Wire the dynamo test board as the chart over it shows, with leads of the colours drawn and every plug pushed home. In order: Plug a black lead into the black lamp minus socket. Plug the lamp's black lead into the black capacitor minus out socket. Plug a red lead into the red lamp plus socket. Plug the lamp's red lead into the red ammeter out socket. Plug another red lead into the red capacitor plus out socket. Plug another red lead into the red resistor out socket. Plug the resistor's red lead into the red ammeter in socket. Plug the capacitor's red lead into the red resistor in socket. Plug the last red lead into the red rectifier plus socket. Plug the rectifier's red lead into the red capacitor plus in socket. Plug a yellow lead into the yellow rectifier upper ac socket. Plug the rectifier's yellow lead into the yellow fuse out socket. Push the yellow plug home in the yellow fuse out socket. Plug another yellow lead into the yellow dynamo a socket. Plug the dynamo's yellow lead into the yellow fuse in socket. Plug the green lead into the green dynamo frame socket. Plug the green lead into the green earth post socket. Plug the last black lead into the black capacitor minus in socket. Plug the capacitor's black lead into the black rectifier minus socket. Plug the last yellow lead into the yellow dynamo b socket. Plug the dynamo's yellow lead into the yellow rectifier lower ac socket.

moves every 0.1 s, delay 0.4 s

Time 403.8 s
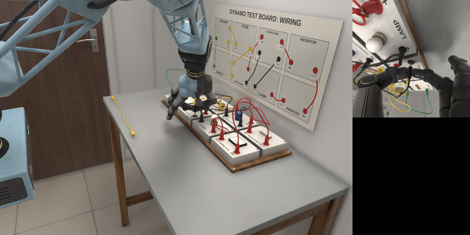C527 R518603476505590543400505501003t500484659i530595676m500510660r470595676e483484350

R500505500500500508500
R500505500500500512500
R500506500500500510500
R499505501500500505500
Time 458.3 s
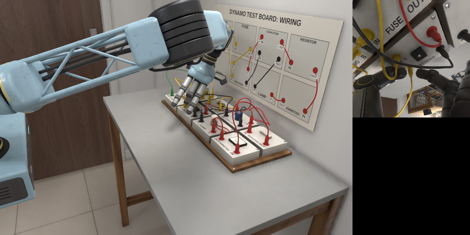C527 R513604497461592496473485405019t500478658i530625657m500520660r470625657e502521391

R504462498500500500500
R500464496500501499500
R495467493500502498500
R480476486500503495500
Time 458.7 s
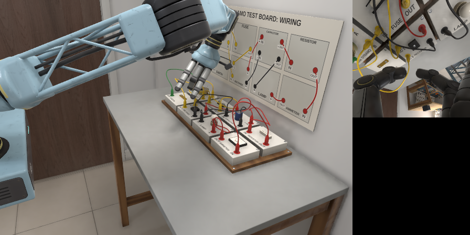C527 R515590497461592497473485405019t500478658i530625657m500520660r470625657e500514391

R465485480500505492500e487466461
R455491475500507490500
R451495473500508490500
R448496472500509490500
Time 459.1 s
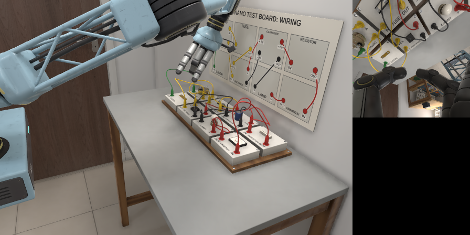C527 R516572495463593497472486405019t500478658i530625657m500520660r470625657e497506389

R446496471500509490500
R446496471499509489500
R447496472498509490500
R453496476498508491500
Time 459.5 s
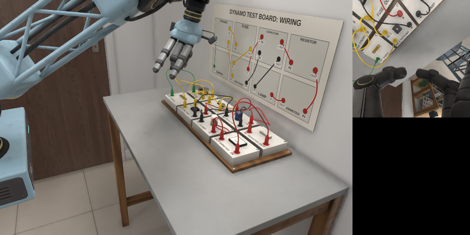C527 R498568485476597501461491408019t500478658i530625657m500520660r470625657e489488372

R465498481498507494500
R478499488498504496500
R491499495
R498500499
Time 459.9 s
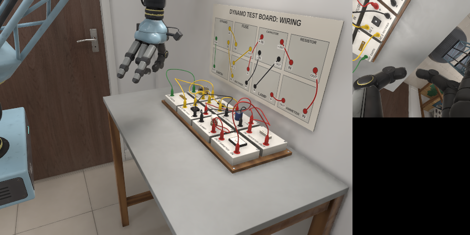C527 R476566473493600502448498415019t500478658i530625657m500520660r470625657e470467360

R500500500500500501500
hold
hold
hold
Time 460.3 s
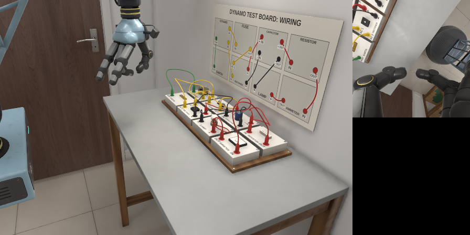C527 R465566467501600500442501419019t500478658i530625657m500520660r470625657e458458358

hold
hold
hold
hold
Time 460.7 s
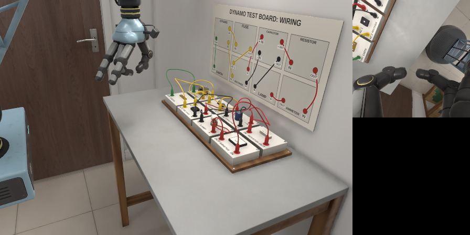C527 R465566467501600500442500419019t500478658i530625657m500520660r470625657e459458358

hold
hold
hold
hold
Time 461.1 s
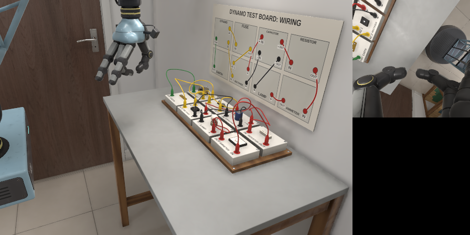C527 R465566467501600500442500419019t500478658i530625657m500520660r470625657e459458358

hold
hold
hold
hold
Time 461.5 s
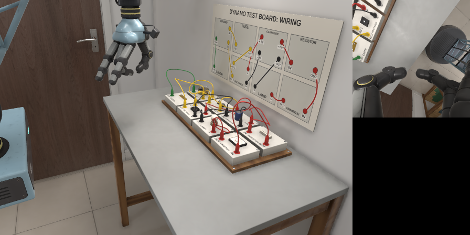C527 R465566467501600500442500419019t500478658i530625657m500520660r470625657e459458358

done
